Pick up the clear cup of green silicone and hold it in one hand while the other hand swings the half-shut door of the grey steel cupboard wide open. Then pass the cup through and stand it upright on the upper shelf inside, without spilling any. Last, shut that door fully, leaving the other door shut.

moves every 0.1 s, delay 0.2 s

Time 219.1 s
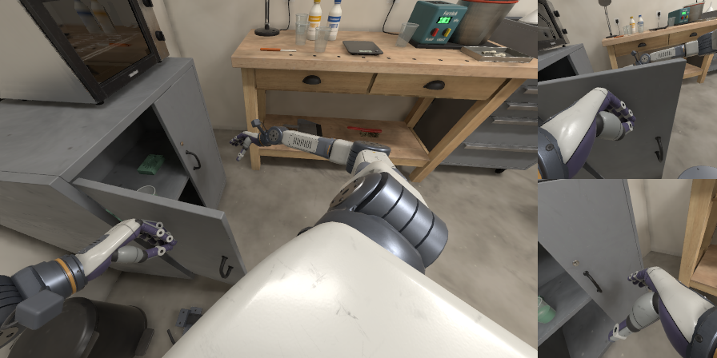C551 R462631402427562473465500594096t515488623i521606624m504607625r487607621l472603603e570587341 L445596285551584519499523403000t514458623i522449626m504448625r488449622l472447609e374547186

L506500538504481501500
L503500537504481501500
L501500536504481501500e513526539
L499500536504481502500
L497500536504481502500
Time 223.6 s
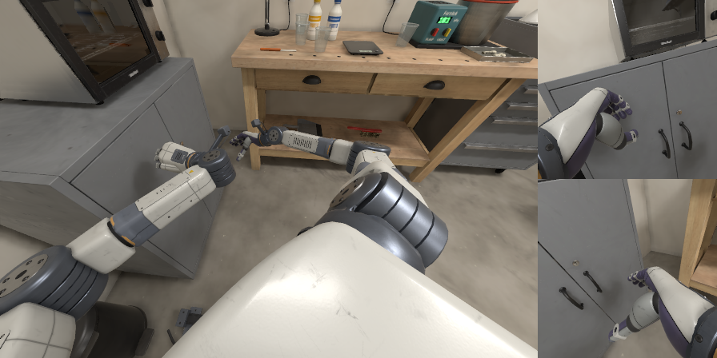C551 R462631402427562473465500594096t515488623i521606624m504607625r487607621l472603603e570587341 L429596352459574553585552494030t515476624i521431626m504431625r488430622l473428609e418577260

hold
hold
hold
hold
hold
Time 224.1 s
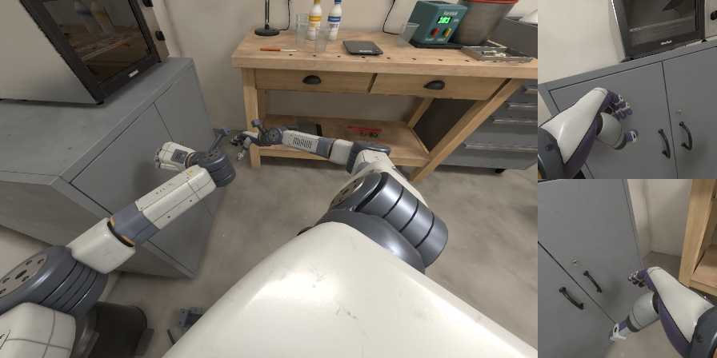C551 R462631402427562473465500594096t515488623i521606624m504607625r487607621l472603603e570587341 L429596352459574553585552494030t515476624i521431626m504431625r488430622l473428609e418577260

done
